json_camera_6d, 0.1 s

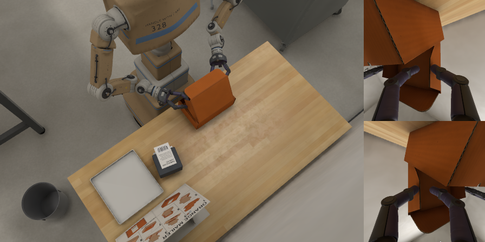R 21 -89 1633, 93 36 -5, 32 -76 57, 21, tips 0 -19 147, 0 19 147. L 203 -215 1684, 8 95 -30, 97 -14 -20, 22, tips 0 21 146, 0 -18 147. Base. Camera 1613, 3 -35 -94
{"right": {"position": [0.021, -0.089, 1.633], "rotation": [-0.162, 0.545, 0.823, 0.323, -0.759, 0.566], "gripper": 0.021, "thumb": [0.000, -0.019, 0.147], "index": [0.000, 0.019, 0.147]}, "left": {"position": [0.203, -0.215, 1.684], "rotation": [0.233, 0.273, 0.933, 0.969, -0.144, -0.200], "gripper": 0.022, "thumb": [0.000, 0.021, 0.146], "index": [0.000, -0.018, 0.147]}, "base": [0.000, 0.000, 0.000]}

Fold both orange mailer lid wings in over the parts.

{"right": {"position": [0.021, -0.089, 1.633], "rotation": [-0.162, 0.545, 0.823, 0.322, -0.759, 0.566], "gripper": 0.019, "thumb": [0.000, -0.018, 0.146], "index": [0.000, 0.019, 0.147]}, "left": {"position": [0.204, -0.214, 1.684], "rotation": [0.232, 0.271, 0.934, 0.969, -0.143, -0.199], "gripper": 0.018, "thumb": [0.000, 0.017, 0.145], "index": [0.000, -0.018, 0.146]}, "base": [0.000, 0.000, 0.000]}
